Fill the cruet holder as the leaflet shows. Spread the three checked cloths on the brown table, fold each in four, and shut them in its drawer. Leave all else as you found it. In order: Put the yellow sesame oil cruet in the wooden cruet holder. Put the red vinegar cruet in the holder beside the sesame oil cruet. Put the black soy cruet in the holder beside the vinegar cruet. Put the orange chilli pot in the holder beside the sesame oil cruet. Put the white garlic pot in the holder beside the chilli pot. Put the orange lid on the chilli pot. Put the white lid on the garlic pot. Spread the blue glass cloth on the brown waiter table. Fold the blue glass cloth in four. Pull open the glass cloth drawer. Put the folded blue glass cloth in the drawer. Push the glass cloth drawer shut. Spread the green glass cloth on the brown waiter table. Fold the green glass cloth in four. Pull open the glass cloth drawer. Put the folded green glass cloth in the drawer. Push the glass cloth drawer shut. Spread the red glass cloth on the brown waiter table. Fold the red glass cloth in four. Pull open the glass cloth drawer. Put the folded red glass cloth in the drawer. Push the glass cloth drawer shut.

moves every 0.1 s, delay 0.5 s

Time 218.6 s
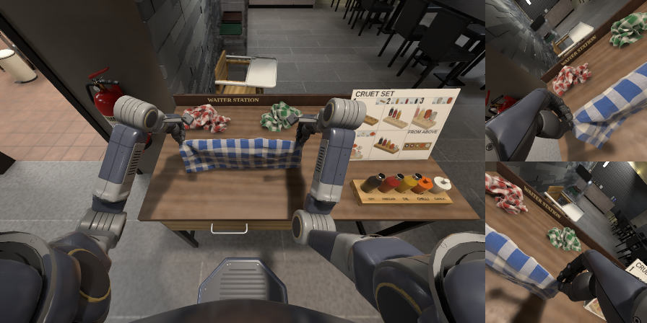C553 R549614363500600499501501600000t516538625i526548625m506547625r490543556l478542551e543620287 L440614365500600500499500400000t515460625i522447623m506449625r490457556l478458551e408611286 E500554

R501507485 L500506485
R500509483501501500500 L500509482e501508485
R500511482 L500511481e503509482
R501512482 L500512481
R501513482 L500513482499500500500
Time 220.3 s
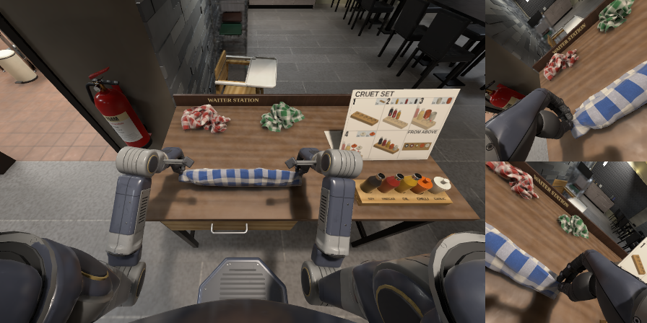C553 R549633341500600500502500600000t516538625i526548625m506547625r490543556l478542551e546630255 L439633343500600499499499400000t515460625i522447623m506449625r490457556l478458551e423627257 E500554

R500516484 L500515484
R500516484 L500515484e547487488
R500515484 L500516484e540486488
R499515484 L500515484e530487488
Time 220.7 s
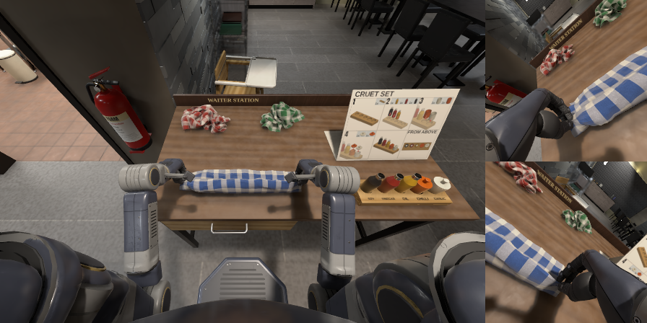C553 R549639336500600500502500600000t516538625i526548625m506547625r490543556l478542551e548630243 L440639337500600499499499400000t515460625i522447623m506449625r490457556l478458551e442630246 E500554

R499513486 L500513486e522489490
R500510488 L499510488e517491492
R500508491 L499507491e511494494
R500505494 L500505494
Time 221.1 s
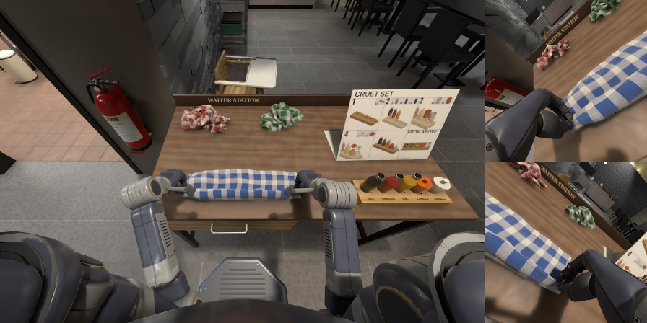C553 R549647328500600500502500600000t516538625i526548625m506547625r490543556l478542551e550628231 L439647330500600499499499400000t515460625i522447623m506449625r490457556l478458551e464626240 E500554

hold
hold
hold
hold
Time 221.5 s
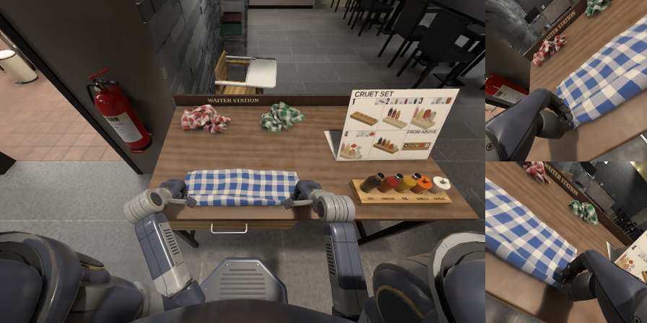C553 R549653322500600500502500600000t516538625i526549625m506547625r490543556l478542551e551625222 L439653324500600499499499400000t515460625i522447623m507449625r490457556l478458551e475621235 E500554

Rt503536482i493486493m498484490 Li499511495
Rt502524488i496494496m499494494r500499502l500499501 Lt503477489i500504498m499508494r500501502l500501501
Rt499500497i498510500m500513499r500497504l501499503 Lt501501497i501489501m500490499r500501504l501501503
Rt499482500i499522501m500524501r500498508l501497506 Lt500519500i501480502m500478500r500503507l501502507
Rt498477501i499520500m500523501r500499507l501498507 Lt499524501i501479502m499478501r500502507l501502506
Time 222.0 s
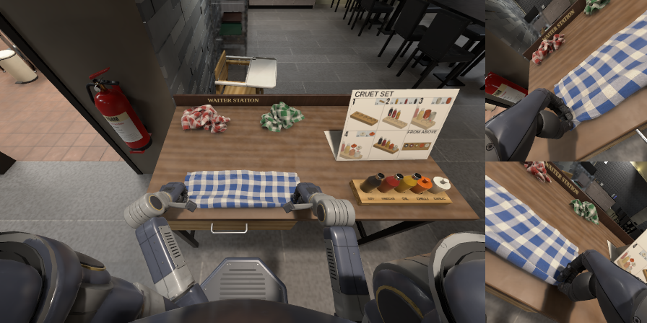C553 R549654321500600500502500600000t516538625i526549625m506547625r490543556l478542551e552624220 L439655323500600499499499400000t515460625i522447623m506449625r490457556l478458551e477620234 E500554

Ri499516500m500516500 Lt499519501i500488501r500501505
Rt500493500i499507500m500506500r500500502l500500502 Lt500507500i500496500m500496500l500500502
Rt500499500i499502500l500500501 Lt500501500r500500502
Lr500500501l500500501
hold
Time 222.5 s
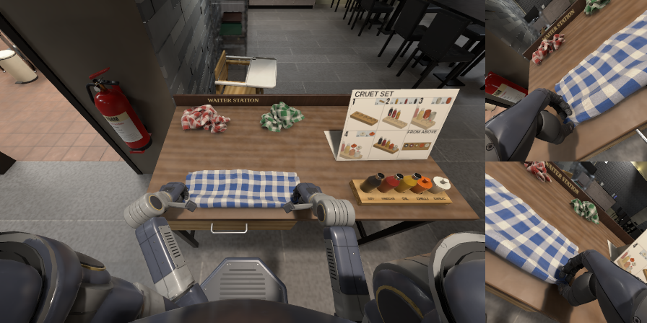C553 R549655321500600500502500600019t516530624i525564626m506565625r490540563l479539556e551624220 L439655323500600499499499400021t516469624i524433625m507434625r490460562l479460556e477620234 E500554

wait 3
R502497499 L498497499
R506494499 L496493499501500500500
R510490499 L493489499
R513487499 L491486499
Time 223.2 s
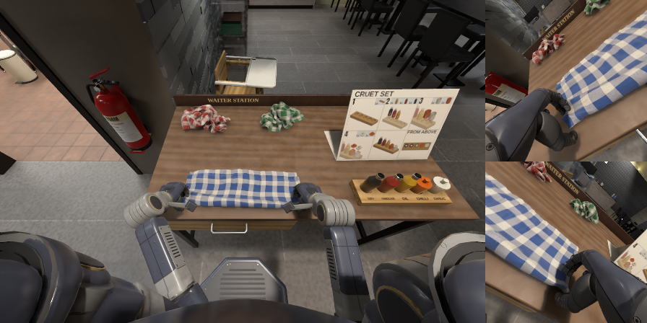C553 R549655321500600500502500600041t515519624i523574625m506575625r490540566l479539560e551624220 L439655323500600499499499400040t515481624i524426625m506425625r490460566l479461559e477620234 E500554

R513483500 L491482500500500499500
R511480500 L493479499
R508477499 L495478499
R505476499 L498478499
R502478499 L500479499
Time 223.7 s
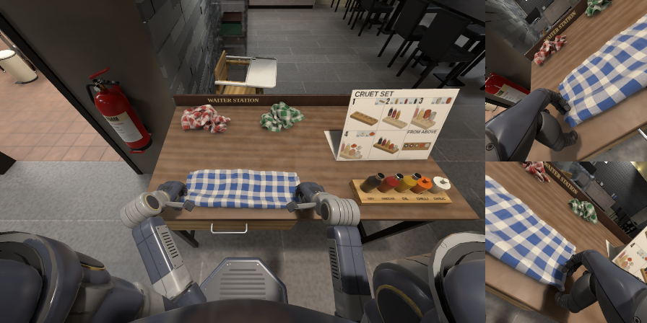C553 R551652321500600500502500600041t515519624i523574625m506575625r490540566l479539560e551624221 L438652322500600500499500400040t515481624i524425625m506425625r490460566l479461559e475621235 E500554

R500482499 L500483499
R499487499 L500488499
R500491499 L500492499
R500495499
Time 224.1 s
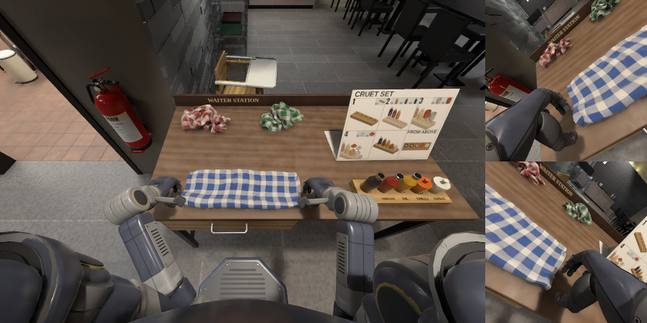C553 R556644321500600500502500600041t515519624i523574625m506575625r490540566l479539560e549626226 L435643322500600500499500400040t515481624i524425625m506425625r490460566l479461559e468625238 E500554

L500499499
hold
hold
R497500500500497500500 L503500501501503500500
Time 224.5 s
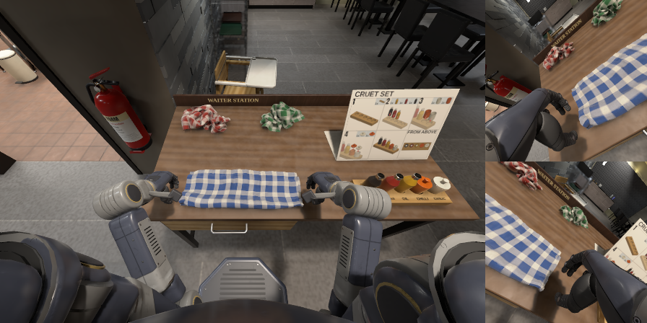C553 R557636321500600500502500600041t515519624i523574625m506575625r490540566l479539560e548628232 L435636323500600500499500400040t515481624i524425625m506425625r490460566l479461559e461627241 E500554

R494501500500494500500 L506500503501506500500
R490501500500490500500 L510501505500510500500
R487502500500487499500 L514502507500513500500
R484502500500485500500 L517502510500515500500
R483502499500483500500 L519503511500517500500
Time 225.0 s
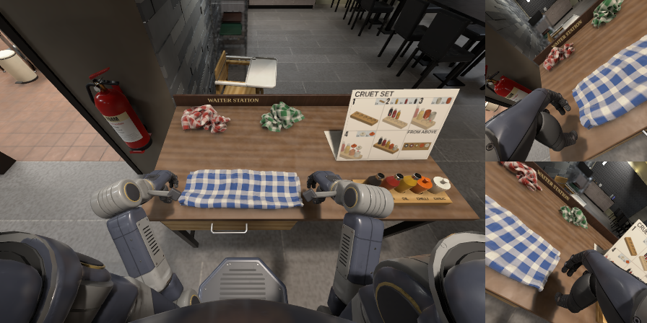C553 R557635321500600500502500600041t515519624i523574625m506575625r490540566l479539560e548628233 L435635323500600500499500400040t515481624i524425625m506425625r490460566l479461559e460628241 E500554

R482502500500482500500 L520503511500518500500
R482503500500482500500 L520502510500518500500
R482503500500482500500 L519502510500517500500
R482502500500482501500 L520503510501517499500e467499513
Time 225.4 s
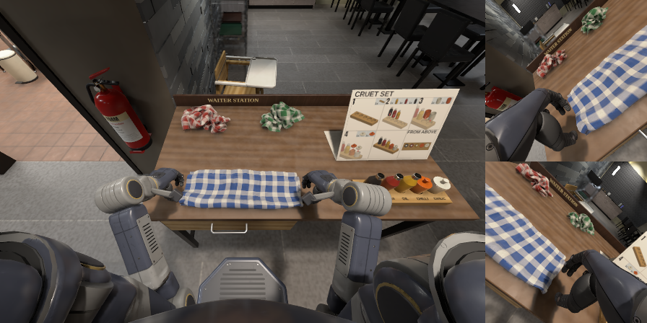C553 R553636321501600500488500599041t515519624i523574625m506575625r490540566l479539560e548629234 L439636325500600500485500401040t515481624i524425625m506425625r490460566l479461559e455629242 E500554

R482502500500483501500 L520503510501517499500e466497516
R482503500500483500500 L519502510500517500500e467494519
R482503500500482500500 L520502511500518500500
R483502500500482500500 L520502511501518499500
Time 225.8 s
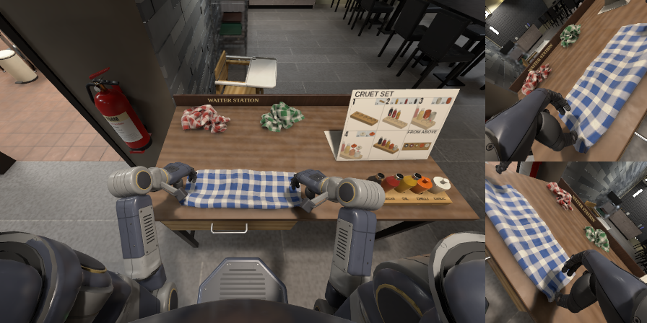C553 R545637322501600500462500592041t515519624i523574625m506575625r490540566l479539560e548629237 L448637330500600500459500409040t515481624i524425625m506425625r490460566l479461559e442630246 E500554

R483503500500483500500 L520502511501518499500
R482503500500483500500 L520503511500518500500
R483502500500482500500 L520503511500517500500
R483502500500482501500 L520502511500517499500
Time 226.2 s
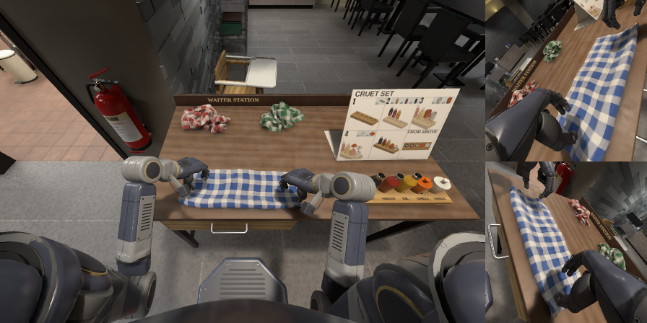C553 R537638322501600500438500579041t515519624i523574625m506575625r490540566l479539560e548630241 L457638335500600500436500423040t515481624i524425625m506425625r490460566l479461559e427629254 E500554

R483503500500483501500 L520502511500517499500
R482503500500483500500 L520503510501518500500
R482502500500482500500 L520503510501518500500
R482502500500482500500 L520502510500517499500
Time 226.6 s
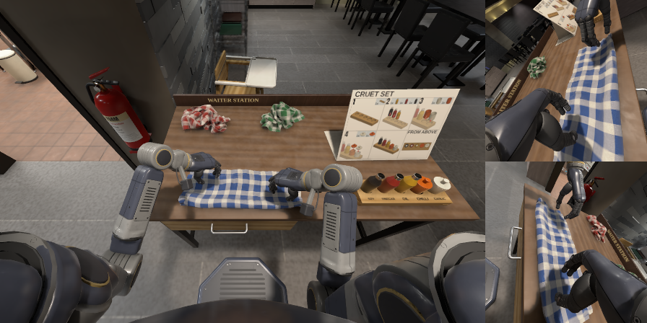C553 R529640323501600500419501559041t515519624i523574625m506575625r490540566l479539560e547630247 L466640340500600500417500444040t515481624i524425625m506425625r490460566l479461559e417624266 E500554

R479504500500484500500 L523503510500516499500
R475506499500486500500 L527505508500514500500
R467509499501491501500 L534509504501509500500e513491522
R462513499 L539513501e516496515
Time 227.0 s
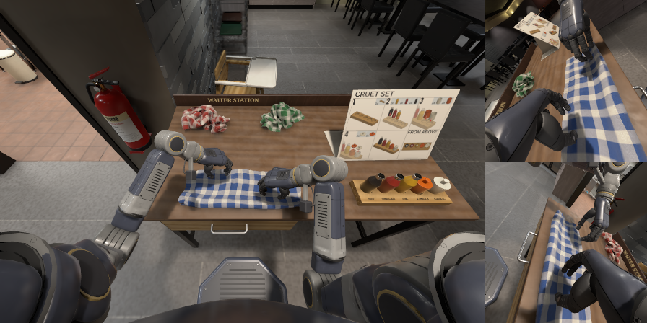C553 R521641323501600500406501535041t515519624i523574625m506575625r490540566l479539560e546630253 L475641345500600500405500468040t515481624i524425625m506425625r490460566l479461559e414618278 E500554

R470519499500500500500 L531519499e515501507
R482523499 L518523498
R493520499 L508521498
R498515499 L502514499
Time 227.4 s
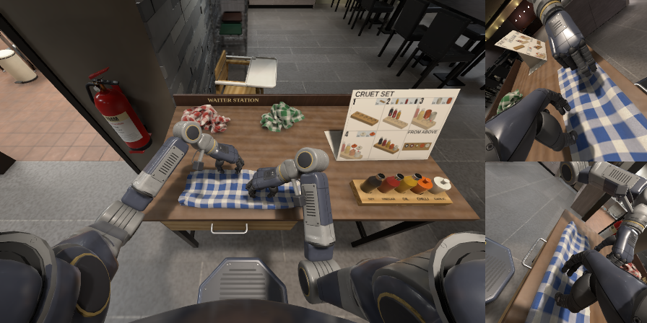C553 R512643323501600500401501511041t515519624i523574625m506575625r490540566l479539560e544630259 L485643349500600499400500492040t515481624i524425625m506425625r490460566l479461559e416612291 E500554

R500508499 L500507499
hold
hold
hold
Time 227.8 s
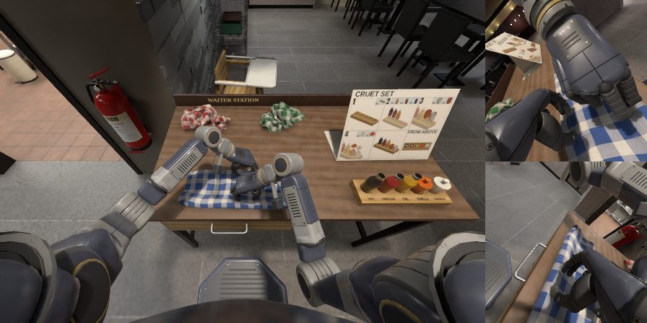C553 R499650323501600500400501508041t515519624i523574625m506575625r490540566l479539560e544630258 L498650350500600500400500495040t515481624i524425625m506425625r490460566l479461559e422612295 E500554

hold
hold
R501501499 L500501499
R500502499 L500503499
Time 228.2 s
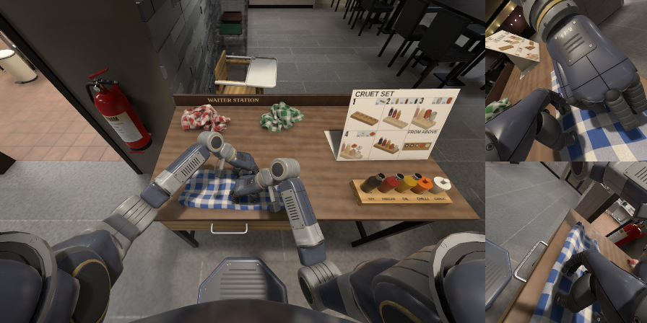C553 R498655323500600500400500508041t515519624i523574625m506575625r490540566l479539560e545630256 L499655350500600500400500495040t515481624i524425625m506425625r490460566l479461559e423613294 E500554

R500502500 L500504499
R500502499 L500504499
R500503499 L500504499
R500503499 L500505500
hold
Ri501500500
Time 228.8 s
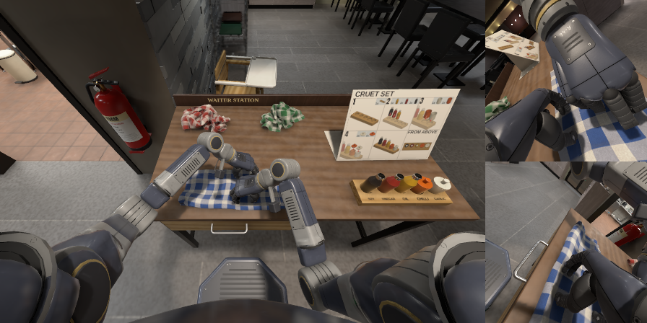C553 R498656323500600500400500508041t515519624i523574625m506575625r490540566l479539560e545630256 L499656350501600500400501495040t515481624i524425625m506426625r490460566l479461559e423613293 E500554

hold
hold
R501503499t500505500i500495500m500495500 L499504499t500495500i500504500m500504500
hold
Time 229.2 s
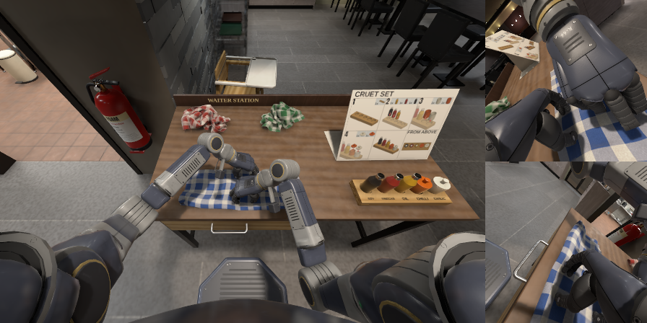C553 R498657324500600501400500508040t515519624i523574625m506574625r490540566l479539560e545630256 L499656350501600500400501495040t515481624i524426625m506426625r490460566l479461559e423614294 E500554

R501503499t500505500m500495500 Lt500495500i500504500m500505500
Rt500505500i500495500m500495500 Lt500495500i500504500m500505500
Rt500505500m500495500 Lt500495500i500504500m500505500
Rt500505500i500495500m500495500 Lt500495500i500504500m500505500
R501504499t500506500i500495500m500495500 L500503499t500494500i500504500m500505500
Rt500506500i500495500m500495500 Lt500494500i500504500m500505500
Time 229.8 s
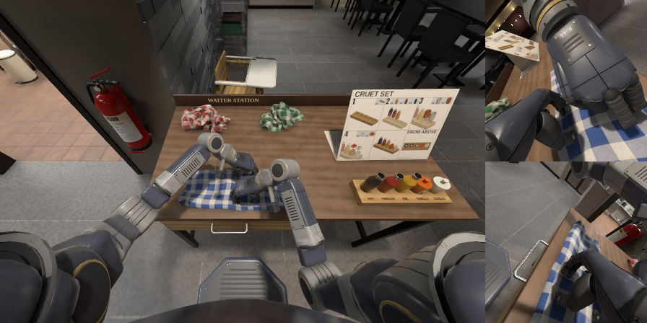C553 R498656324500600501400500508034t515521624i524570625m506570625r490540566l479539560e545630256 L499656350501600500400501495035t515479624i524429625m507429625r490460566l479461559e423613294 E500554

Rt500507500i500495500m500495500 L500504500t500494500i500504500m500505500
R500503499t500507500i500495500m500495500 Lt500493499i500504500m500505500
Rt500507499i500495500m500495500 Lt500493499i500505500m500505500
Rt500508499i500494500m500495500 Lt499494500i500505500m500505500
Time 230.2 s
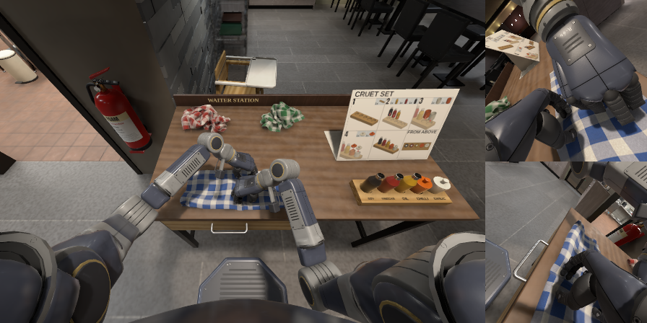C553 R498656324500600501400500508026t515524625i524565625m506565625r490540566l479539560e545630256 L499656350501600500400501495028t515477625i524433625m507435625r490460566l479461559e423613294 E500554

Rt500508499i500494500m500494500 L499503499t499495500i500505500m500505500
Ri500494500m500494500 Lt499494500i500505500m500506500
Rt500507499i500494499m500494499 L499504499t499493500i500506500m500506500
Rt500506500i500494499m500494500 Lt499498499i500506499m499502499
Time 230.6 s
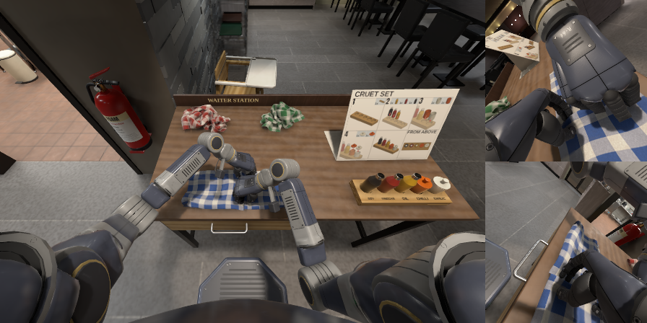C553 R498656324501600501400500508015t515529625i524559626m506559626r490540566l479539560e545630257 L499656350500600500400500495017t516471625i524437625m507441625r490460566l479461559e423613294 E500554

R502504498t500504500i500495499m500499500 Li499508499
Rt501515495i497492497m499492496r500500499l500500499 Lt501481494i498509497m499509496r500500499l500500499
Rt503530488i495485494m498485492r500500497l500500497 L499505500t502468488i496514494m499515493r500500497l500500497
Rt505539480i493481491m498480488l501500497 Lt504460481i495518491m498519489l501500497
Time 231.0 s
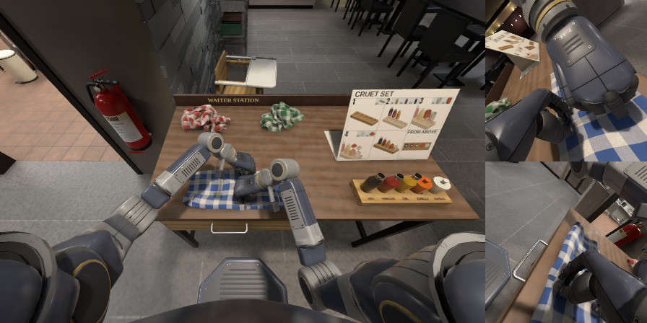C553 R498656324500600501400500508003t515535625i524553626m506553626r490540566l479539560e545630257 L499656350501600500400501495010t516468625i524442626m507445626r490460566l479461559e424613294 E500554

Rr500500497l501501497 Lt503464482m498517490r500500497
Rr500500497l501501497 Li497514493r500500497l501499498
Rr500500497 Lr500500497l500500498
Rm498480488r500500497l500500498 L499504501r500500497l500500498
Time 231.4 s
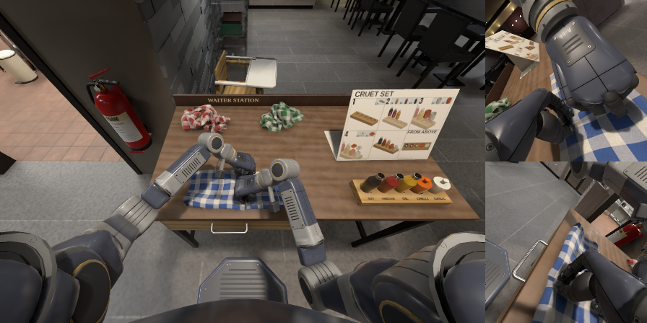C553 R498656324500600501400500508001t515535625i525550626m506552626r490540565l479539559e545630257 L499656350501600500400501495007t516468625i525445626m506446626r490460566l479461559e423614294 E500554

Rr500501497l500500498 L499503500r500500497l500500498
R501504498 Ll500499498
Rr499501498l500501498 Lr500499498l500499498
R501503498
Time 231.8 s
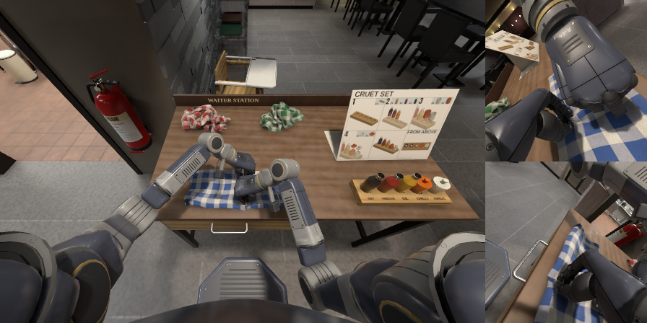C553 R498656324500600501400500508000t515536625i525549625m506552626r490540561l479540555e545630257 L499656350501600500400501495000t516463624i523448625m506449625r490460561l479460555e424614294 E500554

Rr499501499 Ll500499499
R501504498l500501499 L499504500r499499499l500499499
Rr500502499
L499503500r500499499
Lr500498499
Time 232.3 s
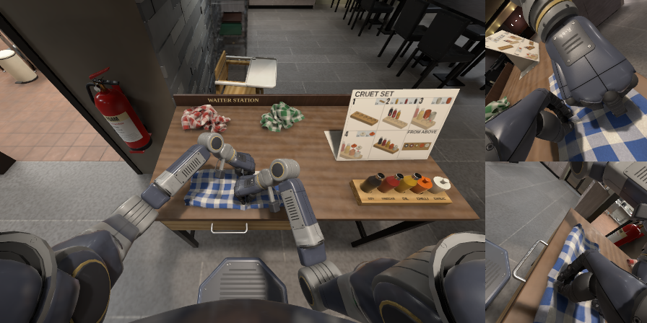C553 R498656324500600501400500508000t515536625i525549625m506552626r490541557l479541552e545630257 L499656350501600500400501495000t516463624i523448625m506449625r490460558l479459552e424613294 E500554

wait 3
R502500498 L500499500
R502494498 L500494500
R502486498 L501486501
R503479498 L502478500
R503474498 L503473499
R503472498 L502471500
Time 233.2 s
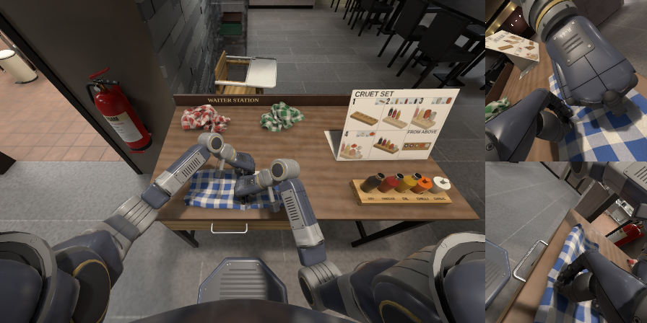C553 R498656324500600501400500508000t515536625i525549625m506552626r490543556l478542551e545630256 L499656350501600500400501495000t516463624i523448625m506449625r490457556l478458551e423614294 E500554

R503471498 L503471501500499501500
R504472498499500500500 L504470501
R506472498 L505470500
R507472498 L507471500
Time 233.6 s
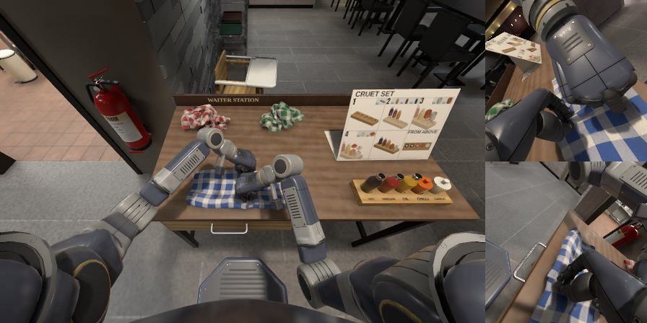C553 R499651323500600500400500508000t515536625i525549625m506552626r490543556l478542551e544630257 L499651350501600500400501495000t516463624i523448625m505449625r490457556l478458551e423612295 E500554

R508473498 L509472501e502485515
R510474498 L510472501
R510476499e514495521 L510475500
R510478499e530495522 L510477500
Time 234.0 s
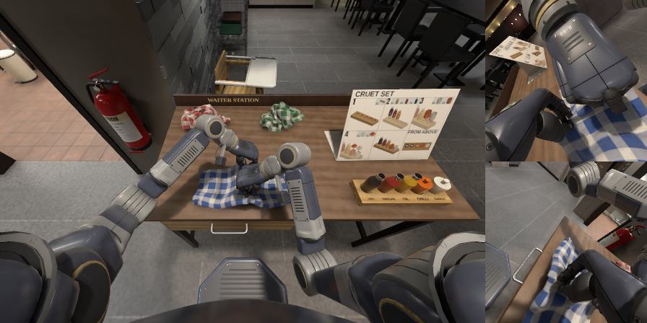C553 R501638323500600500400500508000t515536625i525549625m506552627r490543556l478542551e542629263 L501639350500600500400500494000t516463624i523448625m505449625r490457556l478458551e423609299 E500554

R512479498e535492522 L511477500
R513477498e535489522 L513476500
R514476498e534487523 L514475500
R514475498e532484522 L514473500
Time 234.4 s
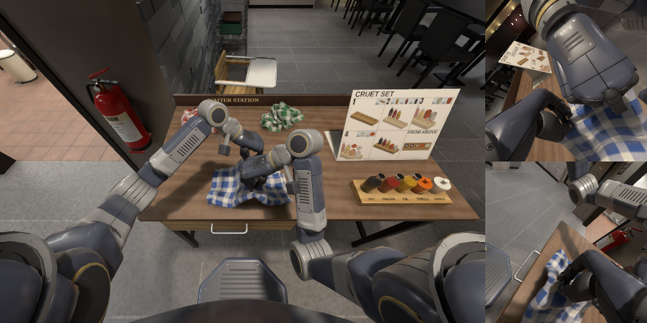C553 R505625323500600500400500508000t515536625i525549625m506552627r490543556l478542551e541627270 L505625350500600500400500494000t516463624i523448625m506449625r490457556l478458551e424603305 E500554

R514475498e530482520 L514473500
R514474498e528481519 L514473500
R513476498e525481517 L513475500
R511479498e521482514 L511478501
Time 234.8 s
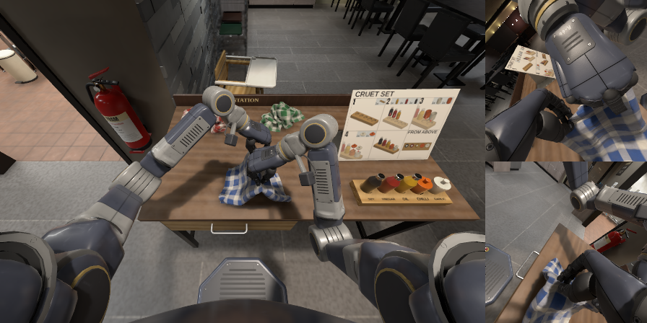C553 R510615323500600500400500508000t515536625i525549625m506552627r490543556l478542551e554623280 L510616350500600500400499494000t516463624i523448625m506449625r490457556l478458551e427598310 E500554

R508483498e516485510 L509482501
R505488498e511489507 L505487500
R502493498e507493504 L502492500
L500496501
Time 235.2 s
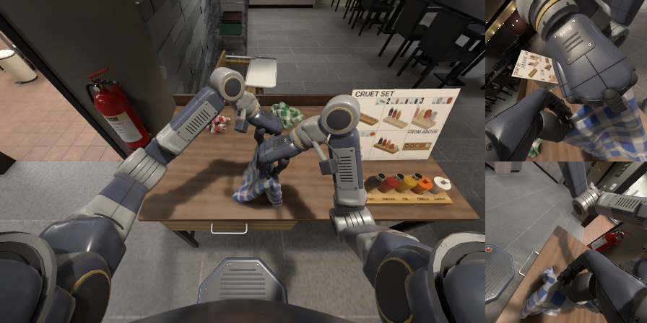C553 R516604323501600500400501508000t515536625i525549625m506552627r490543556l478542551e568616289 L516604349499600500400499494000t516463624i523448625m506449625r490457556l478458551e432591315 E500554

R498498499
L499499501
hold
hold
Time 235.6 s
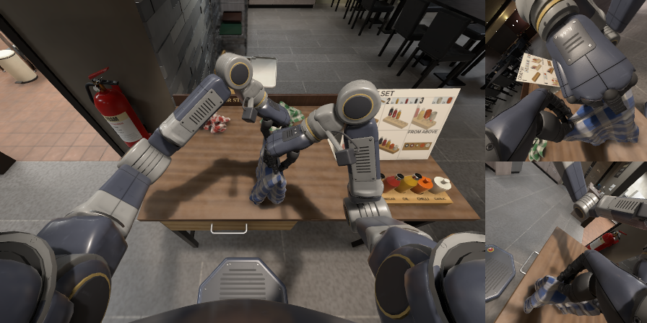C553 R520598323501600500400501508000t514536625i525549625m506552626r490543556l478542551e575609293 L520598349499600500400499494000t516463624i523448625m506449625r490457556l478458551e436585318 E500554

hold
hold
hold
hold
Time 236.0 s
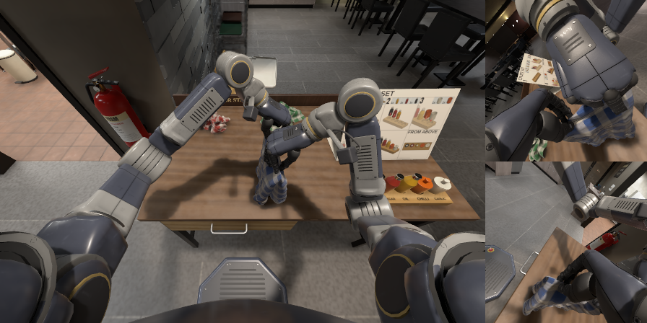C553 R520597323501600500400501508000t514536625i525549625m506552626r490543556l478542551e577608294 L520597349499600500400499494000t516463624i523448625m506449625r490457556l478458551e436585319 E500554

hold
hold
hold
hold
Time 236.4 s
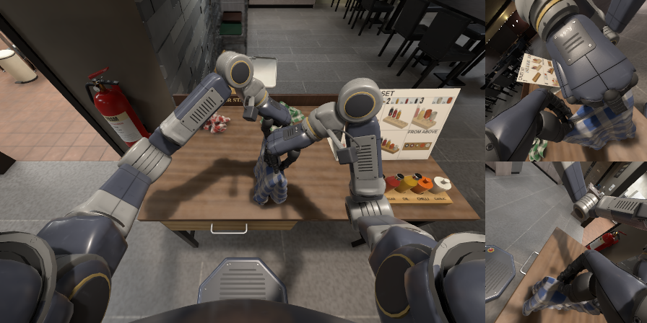C553 R520597323501600500400501508000t514536625i525549625m506552626r490543556l478542551e577608294 L520597349499600500400499494000t516463624i523448625m506449625r490457556l478458551e436585319 E500554

hold
hold
hold
hold
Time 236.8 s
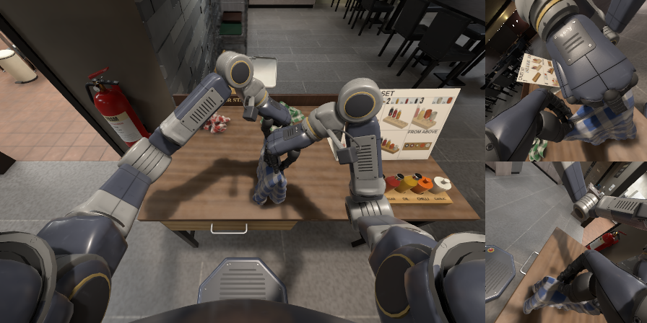C553 R520597323501600500400501508000t514536625i525549625m506552626r490543556l478542551e577608294 L520597349500600500400499494000t516463624i523448625m506449625r490457556l478458551e436585319 E500554

hold
hold
hold
hold
